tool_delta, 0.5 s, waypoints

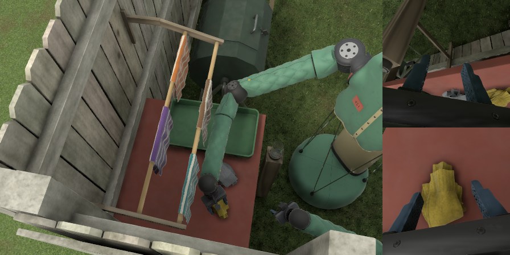R -10 1758 360, 20 93 -32, -84 0 -55, 74. L 275 1765 351, -28 87 40, -82 0 -57, 49. Base. Camera 1820, -7 91 41, 100 8 0

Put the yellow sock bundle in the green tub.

R493500462501486500526 L500500500 B500500500
